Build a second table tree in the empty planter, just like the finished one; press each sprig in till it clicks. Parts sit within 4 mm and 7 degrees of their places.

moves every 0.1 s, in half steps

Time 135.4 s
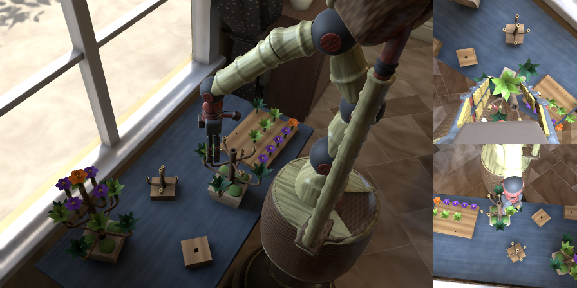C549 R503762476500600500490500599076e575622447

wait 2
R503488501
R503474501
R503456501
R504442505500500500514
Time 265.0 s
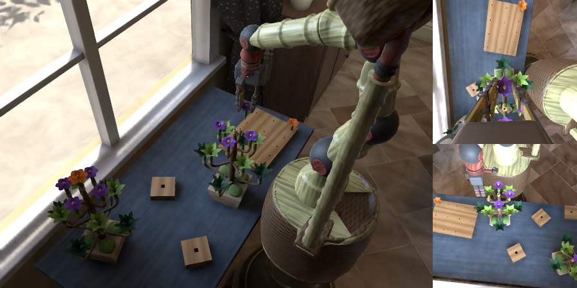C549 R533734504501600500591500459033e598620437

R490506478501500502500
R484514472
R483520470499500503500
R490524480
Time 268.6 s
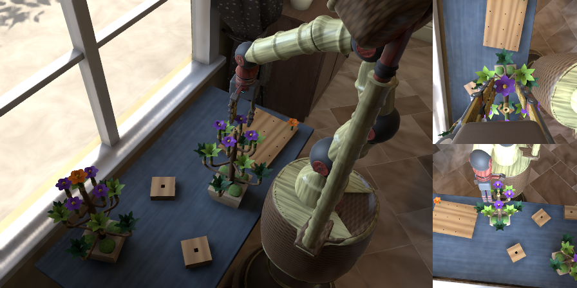C549 R529745498499600500591501459054e596621439

hold
hold
hold
R504496500
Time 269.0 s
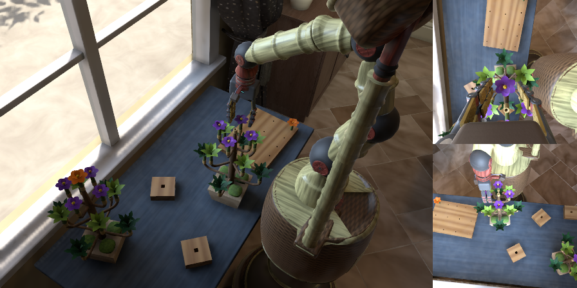C549 R529745498499600500591501459060e596621439

hold
R503488501
R502476499
R502458499
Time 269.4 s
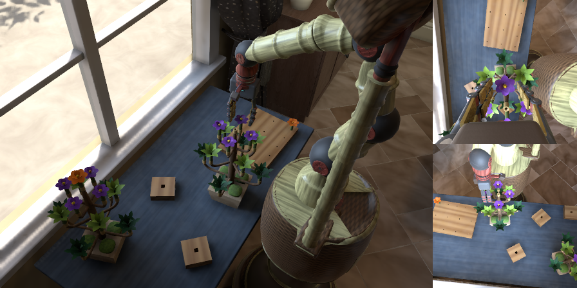C549 R529743498499600500591501459060e597620438

R506442504500500500507
R521430521
R540428541
R559456563499504498500
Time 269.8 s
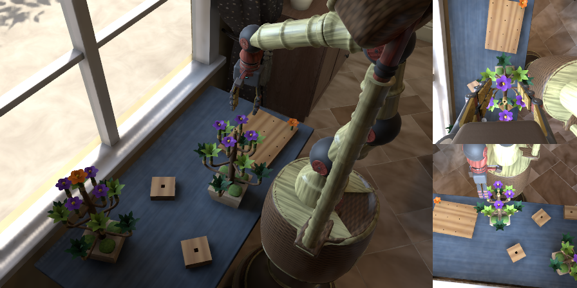C549 R533730502499600500591501459067e601619434

R570490577
R575524582499506498500
R571544579
R570558571502506499500
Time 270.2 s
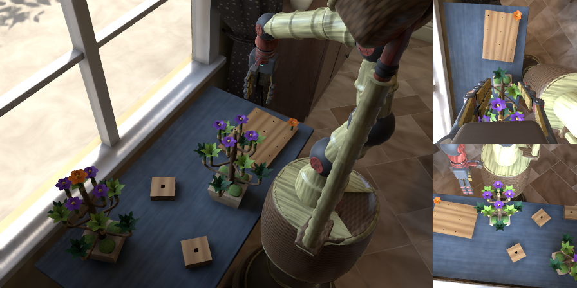C549 R547732518499600499590500456067e597619437

R566564568502506499500
R564570564
R562574563502504499500
R559576563504506498500
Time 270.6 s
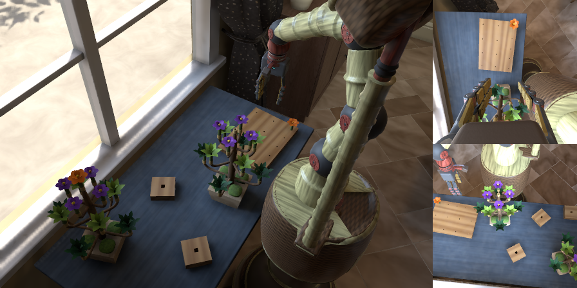C549 R559746531499600499588501453067e592621450

R558576561503506496500
R557578559501504497500
R556580557502504499500
R556580557504506498500
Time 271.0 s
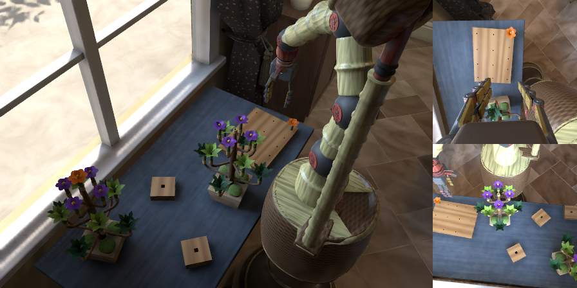C549 R571762544499600499586500450067e590626467

R558580556504506498500
R556578557502504499500
R556580555502504499500
R554580556504506498500
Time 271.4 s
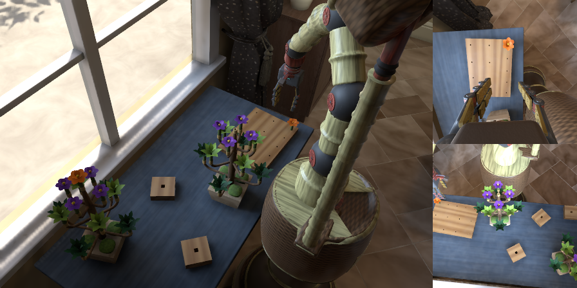C549 R582779557499600499585500447067e591634485

R556582555504506498500
R554580556502504499500
R552582553502504499500
R550582549502504499500
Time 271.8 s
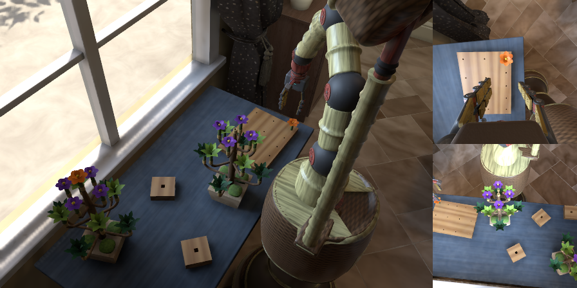C549 R593795568499600499583500444067e595646502

R546580544504504498500
R537572535
R526560527
R517544516
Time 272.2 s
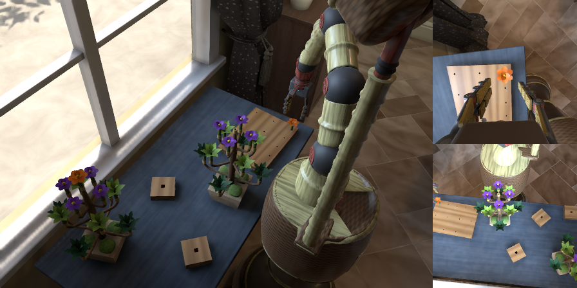C549 R601810577500600499581500442067e599657514

R511530508502500499500
R504514500
hold
hold
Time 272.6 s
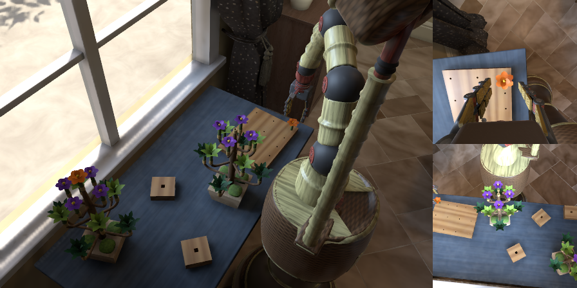C549 R602815578500600499581500442067e600660517

hold
hold
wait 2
R498496496
hold
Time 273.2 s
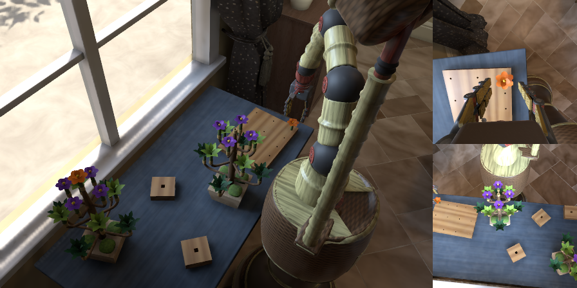C549 R602815578500600500581500442067e600660517

hold
hold
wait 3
R501510497500502500500
R501526497
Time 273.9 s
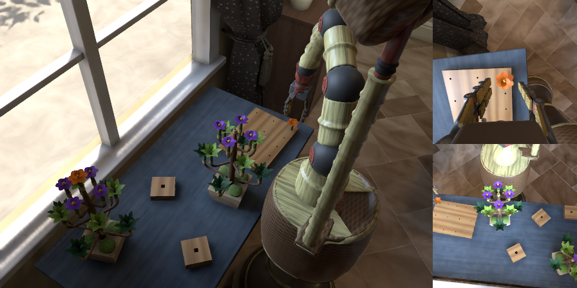C549 R602816578500600500581500441067e600661517

R501544497
R501548497
R500540496
R501526497503502501500
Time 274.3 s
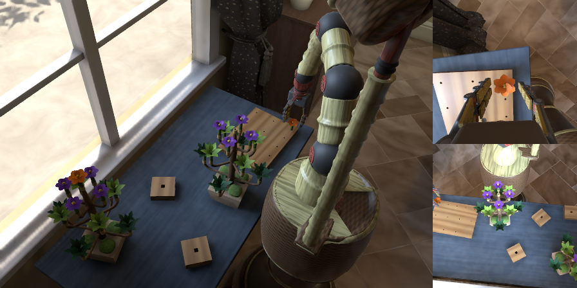C549 R602826578500600499581500441067e600667522

R501510497
hold
hold
R499496498500498500467
hold
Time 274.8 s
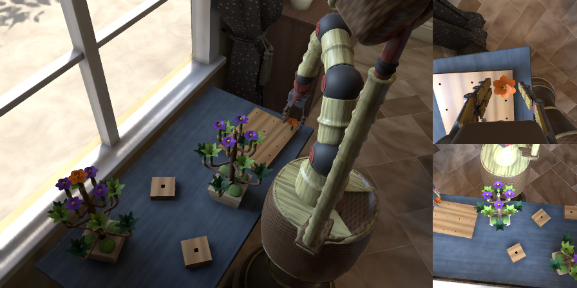C549 R602827578500600500581500441067e600669522

R501498497500500500500
hold
R501496497
hold
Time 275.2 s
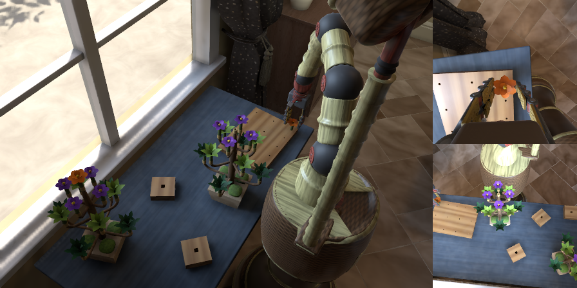C549 R602827578500600500581500441051e600669523

hold
hold
hold
hold
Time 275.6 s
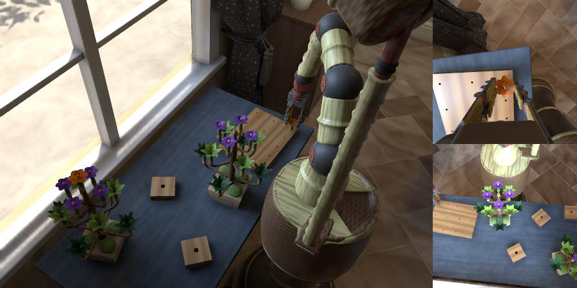C549 R602827578500600500581500441040e600669523

hold
hold
hold
R501496497500500500496
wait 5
R499488498
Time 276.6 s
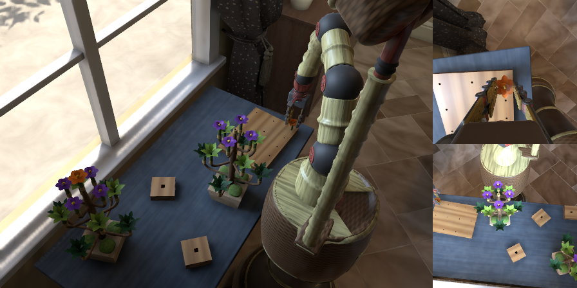C549 R602827578500600500581500441038e600669523

R499476498
R501460497
R500446496
R493422490
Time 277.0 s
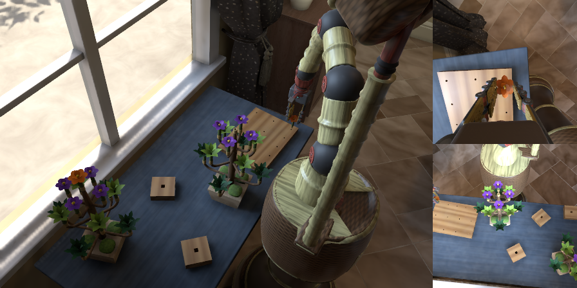C549 R602819578500600500581500441038e600664519

R483402479500498500500
R472396465
R464400453500496500500
R459408447498496501500
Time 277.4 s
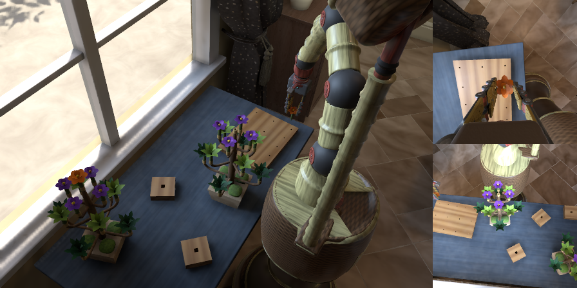C549 R596798570500600501582501443038e597649506

R455412444498494501500
R451416439
R450416438498496501500
R449418436498494501500
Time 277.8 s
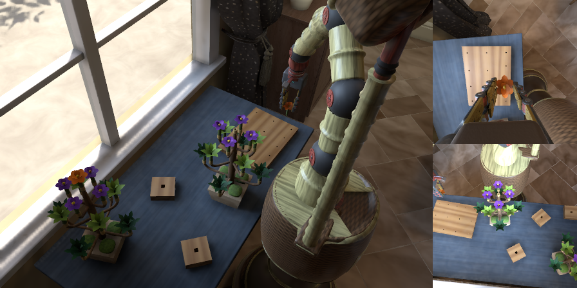C549 R586782559500600501584501445038e592637489

R448422434498494501500
R446422435498494501500
R446422435498496501500
R448422434498496501500
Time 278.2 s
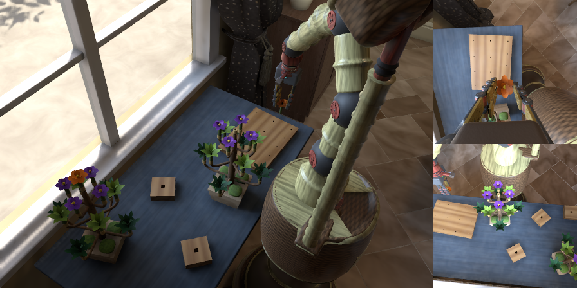C549 R575766545500600501586500448038e590628471

R447422432496496502500
R448420434496494502500
R448422434498494501500
R446422435498494501500
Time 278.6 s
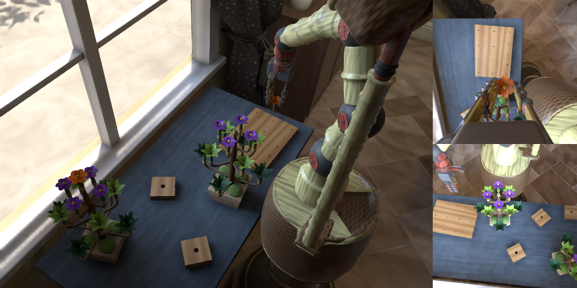C549 R564751532500600501588500452038e592622452

R445422433498496501500
R446422435498496501500
R446424435498494501500
R445424433496494502500
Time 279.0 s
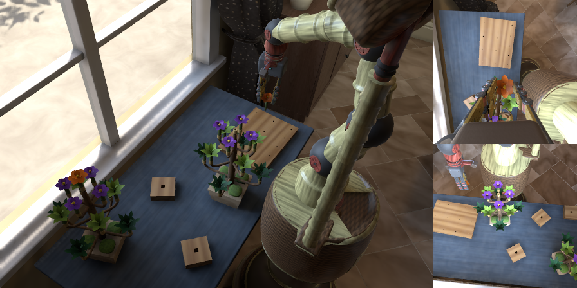C549 R553735519501600502589500455038e597620437

R443426432496494502500
R442432430
R439440429498496501500
R438452426498496501500
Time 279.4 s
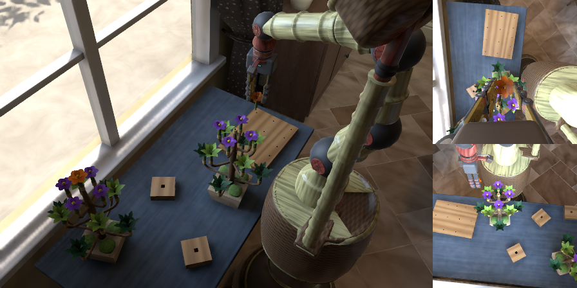C549 R541723504501600502591500458038e604619429

R437466428498496501500
R445482436496496502500
R454494447
R467502460
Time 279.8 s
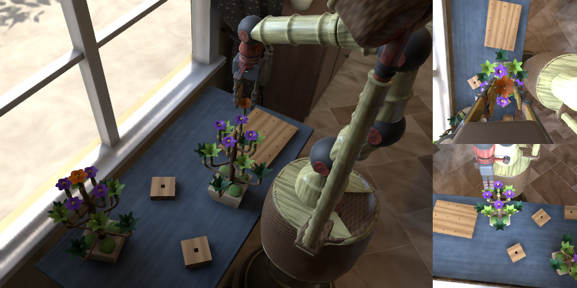C549 R530720492501600501591500460038e608619429

R479502475
R490500489
R498498496
hold
hold
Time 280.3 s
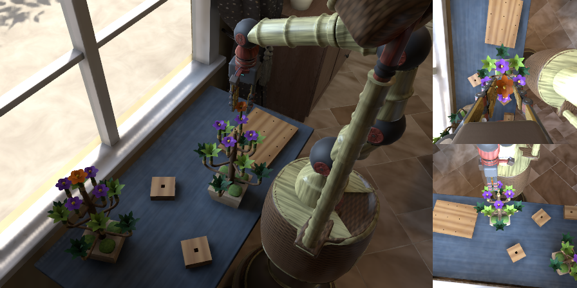C549 R528720489500600500591500460038e608619430

hold
hold
R504498503
hold
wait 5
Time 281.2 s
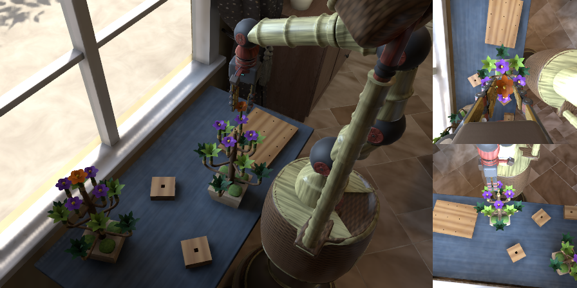C549 R528720489500600500591500460038e608619430

R497500493
R490506483
R484516477
R484522477
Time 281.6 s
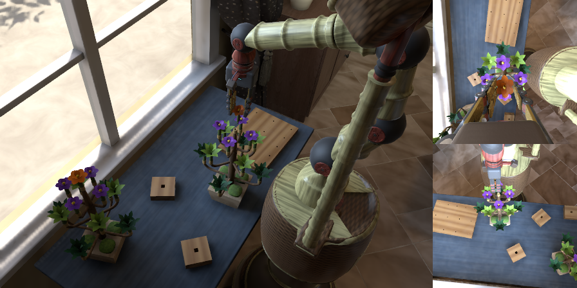C549 R525723486500600500591500460038e607619431

R490522485
R498518496
R503516501
R504516500
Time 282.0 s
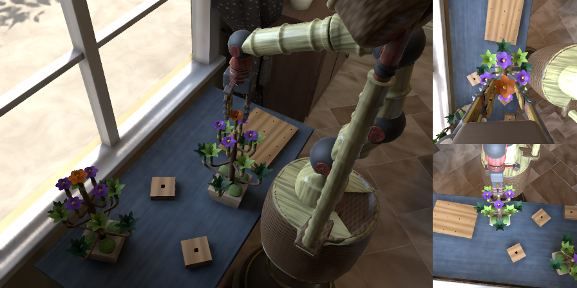C549 R524727485500600500591500459045e606620433

R504514500
R503512501
R503506501
hold
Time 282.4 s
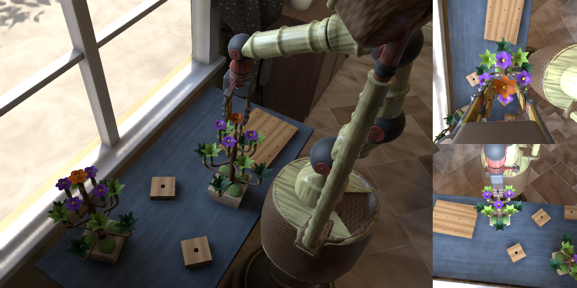C549 R524730485500600500591500460049e605620433

hold
R504500500
R503504501
R504508500
R506512499
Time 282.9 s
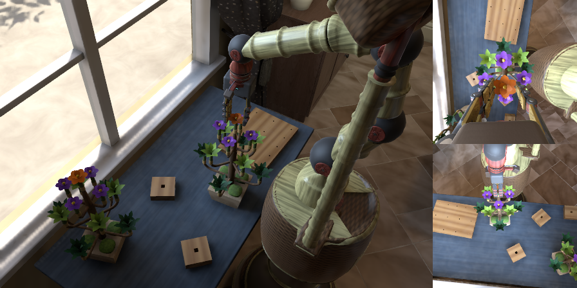C549 R524730485500600500591500460049e605620433

R508516498
R508520498
R508524498
R508526498
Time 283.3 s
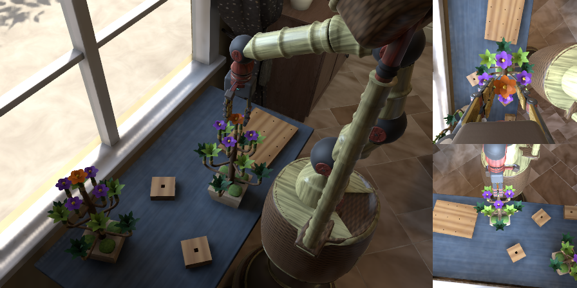C549 R524730485499600500591501460049e605620433

hold
hold
R507530497
R507532497
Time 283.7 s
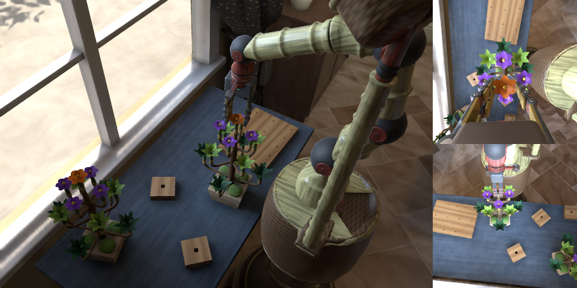C549 R524731484499600501591502460049e605620433

hold
R508532498
hold
hold
R504520500
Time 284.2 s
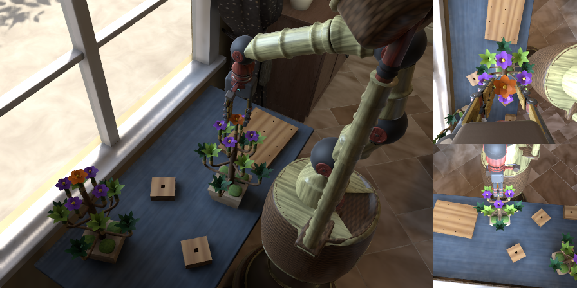C549 R524731484498600501591502460049e605620433

R501510502
R500504504
R502500504499500498516
R503500501
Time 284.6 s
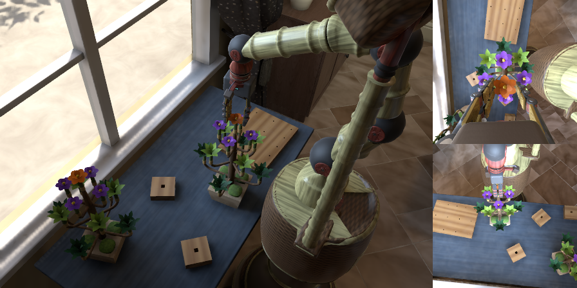C549 R523731485500600500591500460049e605620433

hold
R504500500502500499500
hold
hold
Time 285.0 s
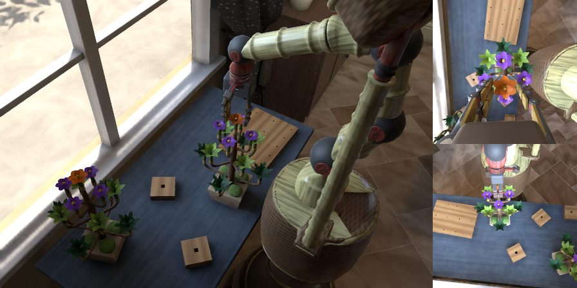C549 R524731485500600500591500460061e604620434

hold
hold
hold
hold
R503486501
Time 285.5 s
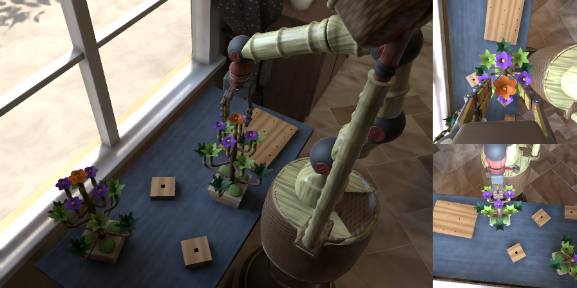C549 R524731485500600501591500460066e604620434

R503474501
R503456501
R506444499
R522432490
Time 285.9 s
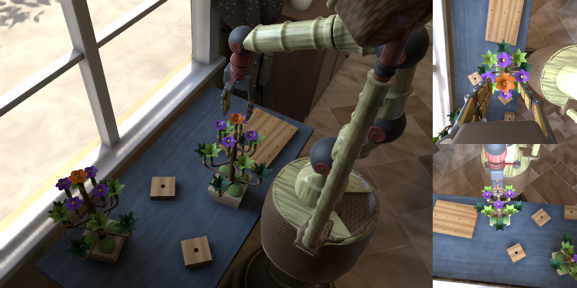C549 R524722485500600501591500460066e607620432

R539430479
R555444467498500501500
R562466463
R557486466
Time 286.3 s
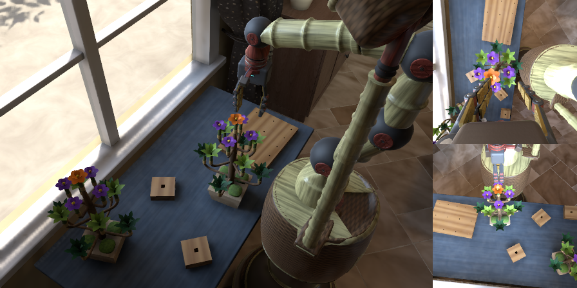C549 R535712478499600500591501460066e620621424

R547494473
R533500482
R523500487
R513498494
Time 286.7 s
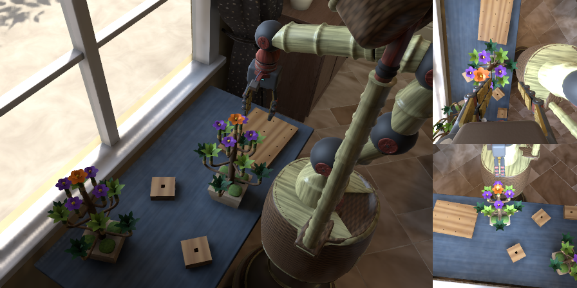C549 R541712474499600500591501460066e627624419

hold
hold
hold
hold
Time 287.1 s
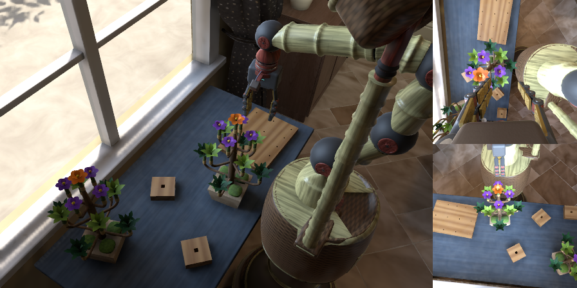C549 R541712474500600500591500460066e627624419

hold
hold
hold
hold
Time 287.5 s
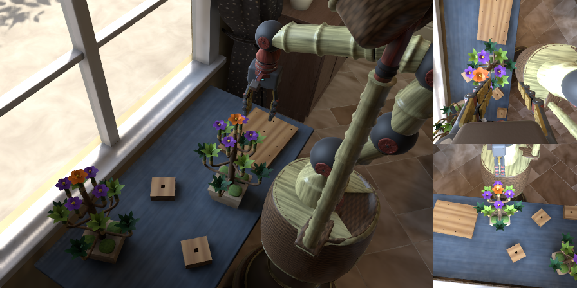C549 R541712474500600500591500460066e627624419

hold
hold
hold
hold
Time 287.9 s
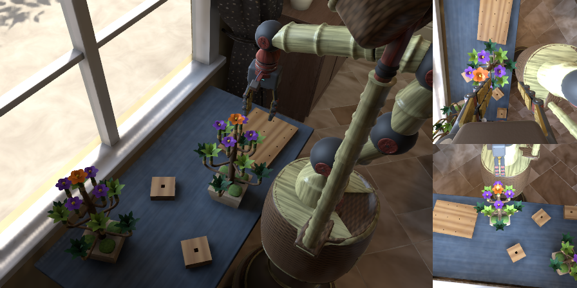C549 R541712474500600500591500460066e627624419

done
